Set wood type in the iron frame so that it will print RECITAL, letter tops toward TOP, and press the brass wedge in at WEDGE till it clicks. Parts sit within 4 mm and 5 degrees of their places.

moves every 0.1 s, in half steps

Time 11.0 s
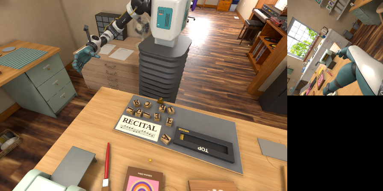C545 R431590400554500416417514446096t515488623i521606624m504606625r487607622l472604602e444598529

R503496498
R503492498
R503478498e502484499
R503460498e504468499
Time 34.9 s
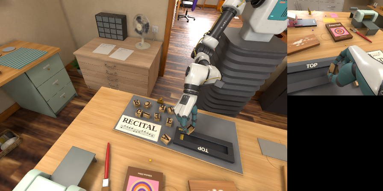C545 R551620323531589466423502436017t515524624i515568625m506545563r490543556l478542551e588592429

R588496451497458500500
R588496451497458500500
R588496451496458501500
R587496452496458501500
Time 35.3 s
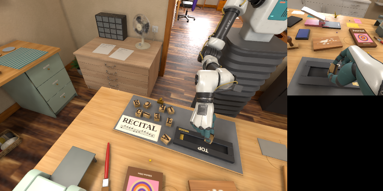C545 R569621313539588474445500417017t515524624i515568625m506545563r490543556l478542551e595591421

R579500458496462501500
R568504464497468500500
R551512474500478500500
R534512485503486500500
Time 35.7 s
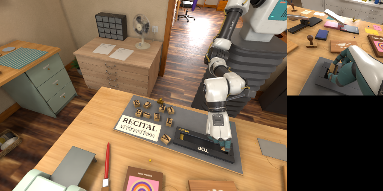C545 R581623307544588482462500407017t515524624i515568625m506545563r490543556l478542551e600589413

R516508495
hold
hold
hold
R501498502
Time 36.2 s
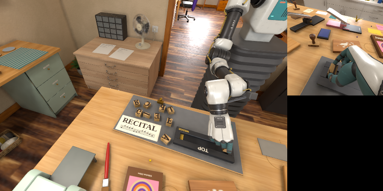C545 R582624306544588483464500407017t515524624i515568625m506545563r490543556l478542551e601589411

R502504503500498500500
R501508504
R502508506
R502508506502500499500
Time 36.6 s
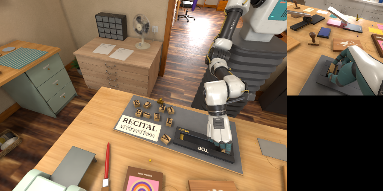C545 R582626307544588484465500406017t515524624i515568625m506545563r490543556l478542551e601589411

R504508505
R502508503
R502510503
R504508502
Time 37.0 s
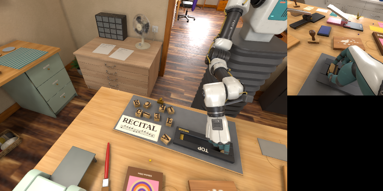C545 R582628307545588484465501406017t515524624i515568625m506545563r490543556l478542551e601589412

R507506500
R510504497
R509506498
R506506501
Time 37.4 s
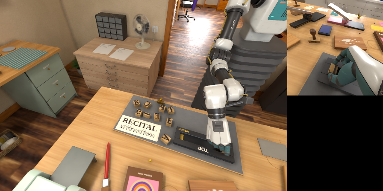C545 R583630307545588484465501406017t515524624i515568625m506545563r490543556l478542551e602589411

R503504500
hold
hold
hold
hold
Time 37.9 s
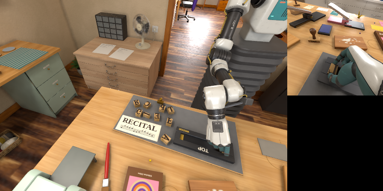C545 R583631307545588484465501406017t515524624i515568625m506545563r490543556l478542551e602589411

R502496503t502512498i501490498
R502494503t501505499i501496499
R502492503t500499500i500501500
R501490502t500497500i500502500
R501484502t500495500i500504500
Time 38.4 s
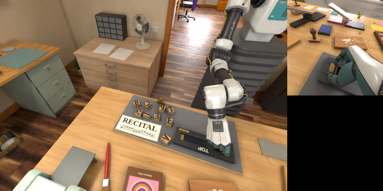C545 R583630307545588484465501406019t515523624i516570625m506545563r490543556l478542551e602589411

R501476502t500491500i500508500m500499504r500498504l500499503
R498464501501498504500t500493500m500499506r500499503
R490458503502492509500m500500506r500498507l501498506
R469462508501480522500m500500506r500500504l500499503
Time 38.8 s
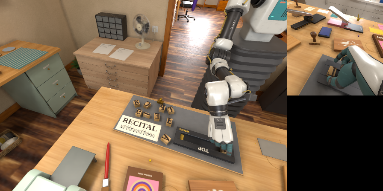C545 R582625307543589486467501406031t515515624i515578625m506544568r490542560l478541554e601588411

R448472514501470534500m500500506r500500504l500500503
R436482515503464543500r500500502l500500502
R435492517504460545500r500500502
R439494516501458544500m500500501
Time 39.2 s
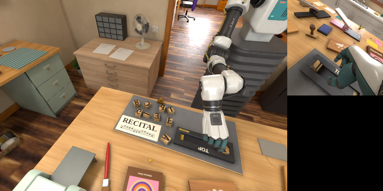C545 R570622310520598494490496401031t515515624i515578625m506544574r490541564l478540558e596584408

R442496516500458543500r500500502l501500501
R445496517497458542500r500499501
R446496518495458544500r500499501
R448496517491458542500r500499501l500499501
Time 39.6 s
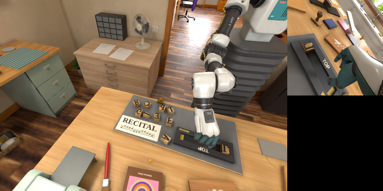C545 R557622313492600495520496402031t515515624i515578625m506544574r490541565l479540559e591582408

R446496518490458540500
R443498521487458540500
R440498520486458541500
R436500521481460542500
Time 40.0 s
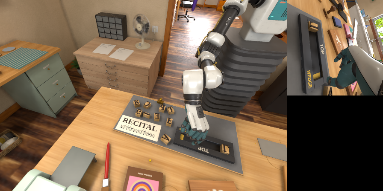C545 R544622315469593481548498412031t515515624i515578625m506544574r490540566l478539559e585581413

R434500522477462540500
R437502523478468537500
R441506522477474532500
R459512516484486522500
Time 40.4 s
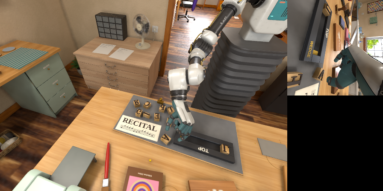C545 R530622318454579459567500426031t515515624i515578625m506544574r490540566l478539559e578582421

R476514511488494511500
R494510505
hold
hold
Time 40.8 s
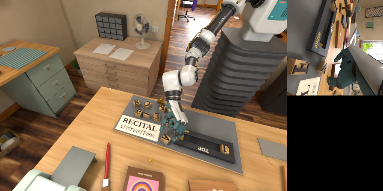C545 R527625319451574454569500427031t515515624i515578625m506544574r490540566l478539559e577582424

hold
R501506502500498500500t500503500i500498500
R500516503t500508500i500493500m500500499r500500498l501500499
R501524502t500503500i500498500m499500500r500500499l501500500
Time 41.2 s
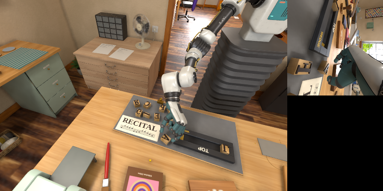C545 R527627319452574454569500428028t515517624i515576625m506544574r490540566l479539559e577581423

R502524503t500508499i500493499m500500499r500500499l500500499
R504520502t500499500i500501500m500500501r500500501l500500501
R503510500
R503504500
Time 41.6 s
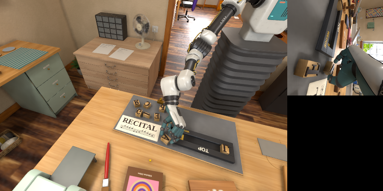C545 R526632319452574454569500428024t515520624i515574625m506544574r490540566l479539560e578581421

hold
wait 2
Rt500510500i500490500
Rt500504500i500496500m500500499l500500499
Rt500503500m500500499l501500500
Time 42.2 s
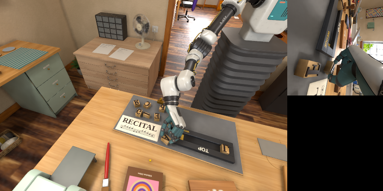C545 R526632319452574454569500428018t515524624i515570626m506544574r490540566l479539560e578581421

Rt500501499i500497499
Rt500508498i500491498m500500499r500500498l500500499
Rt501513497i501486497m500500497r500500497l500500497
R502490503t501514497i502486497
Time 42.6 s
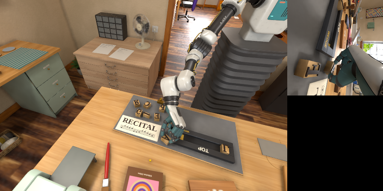C545 R526632319452574454569500428017t515524624i515569625m506544573r490540564l479539558e578581421

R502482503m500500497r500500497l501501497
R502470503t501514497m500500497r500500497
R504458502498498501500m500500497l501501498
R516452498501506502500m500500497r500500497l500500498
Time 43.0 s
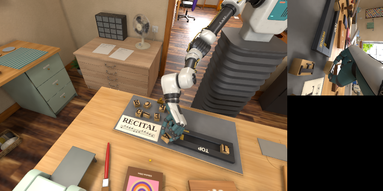C545 R527627319452574453570500428012t515527623i516565624m506544569r490540561l479540555e577581423

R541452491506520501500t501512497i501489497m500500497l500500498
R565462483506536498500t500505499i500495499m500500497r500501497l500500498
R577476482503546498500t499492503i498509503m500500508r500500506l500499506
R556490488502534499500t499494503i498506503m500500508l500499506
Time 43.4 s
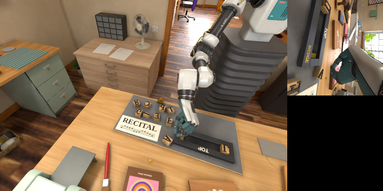C545 R536621317444576466554502416000t516538621i517555623m506543567r491540560l479540554e586588422

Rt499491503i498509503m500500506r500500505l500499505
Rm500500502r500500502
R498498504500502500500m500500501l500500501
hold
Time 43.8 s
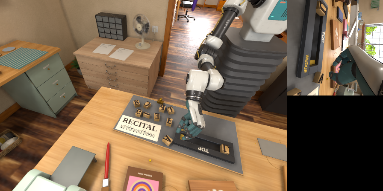C545 R539621317442576471547502412009t515529624i515564625m507543574r491540565l479539559e590589421

hold
R500496503500496500500t500498500i500502500
R495496504498492501500t500486500i500514500
R486496505498488501500t500486500i500514500
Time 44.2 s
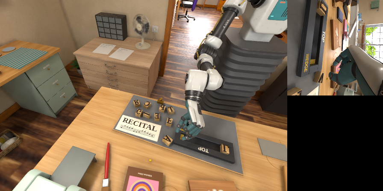C545 R538621317443576469549502413014t515526624i515567626m507543574r491540566l479539560e589589422

R479496506498482501500
R470496507498476501500
R466496508496474501500
R466502508496474501500
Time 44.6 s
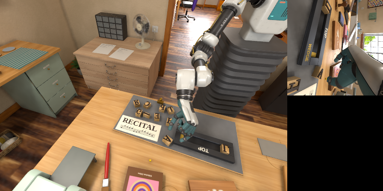C545 R534621317446575462560502420030t515515624i515578626m506543574r491540566l479539560e582585423

R470508507496478501500
R482514506497486500500
R492514503
R500508503
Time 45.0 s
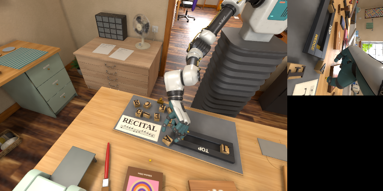C545 R528624318452574453569500428031t515515624i515578626m506543574r491540566l479539560e577582423

hold
hold
hold
R501508502t500502500i500499500
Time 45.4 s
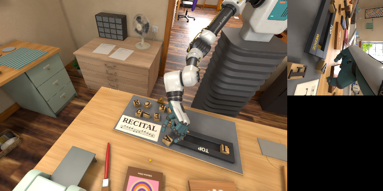C545 R528625318452574453569500428031t515515624i515578626m506543574r491540566l479539560e577582423

R500520503501500502500t500506500i500495500l500500499
R501528502t500503500i500497500l501500500
R504526502t500506499i500494499l500500499
R504518502t500499500i500500499l501500500
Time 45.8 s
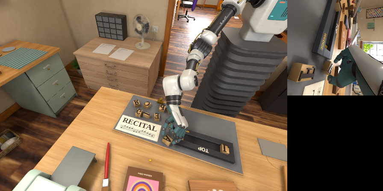C545 R528631318452574454569501428023t515520624i515573625m506543574r491540566l479539559e579582421

R501510502t500499500i500501500
R501504502
hold
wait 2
Rt500510500i500489500
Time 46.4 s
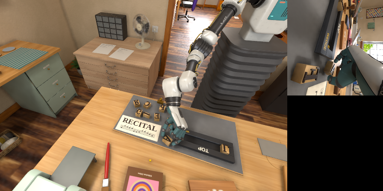C545 R528632318451574454569500428026t515519624i515576625m506543574r491540566l479539559e579582420

Rt500504500i500496500
Rt500503500i500496500
Rt500501500i500497500
Rt501507499i501491498m500500499r499501499l500500499
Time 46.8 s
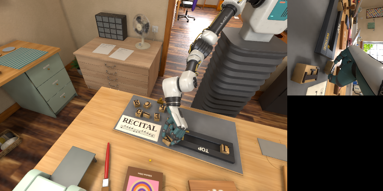C545 R528632318451574454569501428019t515523624i515570626m507543574r491540566l479539559e579582420

Rt501513498i502486497m500500497r500500497l500500497
R502490503t501515497i502485496
R502482503t501515496m500500497r500500497
R504470502t501515496m500500497r500500497l501501497
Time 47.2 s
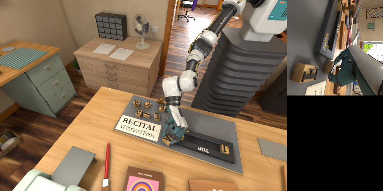C545 R528631318451574454569501428017t515524624i515568625m507543571r491540563l479539557e579582421

R504458502m500500497
R516452498500506500500i502485496m500500497r500500497
R538452491504520499500m500500497r500500497l500500498
R564462485506536498500
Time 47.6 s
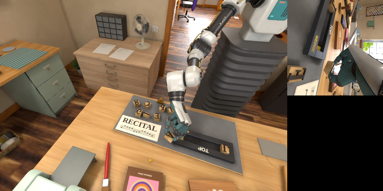C545 R531623318449575457566501424016t515524624i515568625m507544567r491540559l479540554e580584423

R578476481504548499500m500500497r499501498l500500498
R587490482502556499500
R588494481498558501500
R588496481498560501500m500501498r500501499l500501499
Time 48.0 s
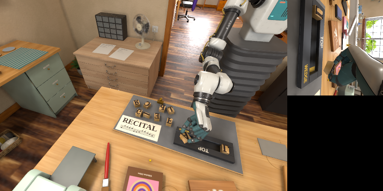C545 R546621315439576479535502406016t515524624i515568625m507544564r490541558l479540552e598592418

R590498480498560501500
R592496479498562501500
R593496477500562503500r500501499l500501499
R590496477501558504500
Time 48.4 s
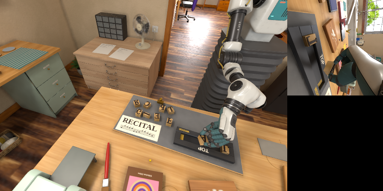C545 R563621312435576505494501400017t515524624i515568625m507545563r490541557l478541551e619591408

R584500479498552507500
R568506484496540505500
R542512493500524503500
R519512498
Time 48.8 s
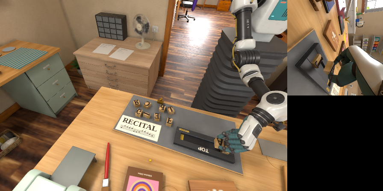C545 R577622309437574523466500406017t515524624i515568625m507545563r490542556l478542551e629584399

hold
R502502503
hold
R504498502500502500500
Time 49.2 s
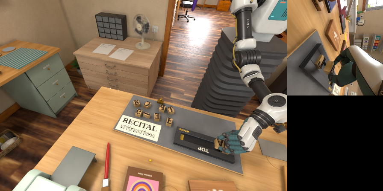C545 R577624309437574523466500406017t515524624i515568625m507545563r490542556l478542551e629583398

hold
hold
R501496502
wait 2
R498496501
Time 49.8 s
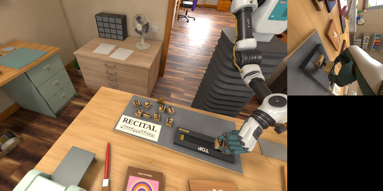C545 R578624309437574524465501406017t515524624i515568625m507545563r490542556l478542551e629583398

hold
R501498502
hold
hold
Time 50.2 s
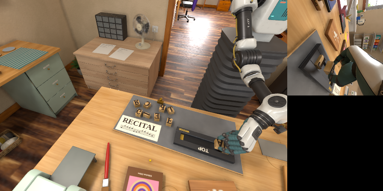C545 R577624309437574524465500406017t515524624i515568625m507545563r490542556l478542551e629583398

hold
R504500502
R504504502499500498500
R502508503
R502508503499502498500
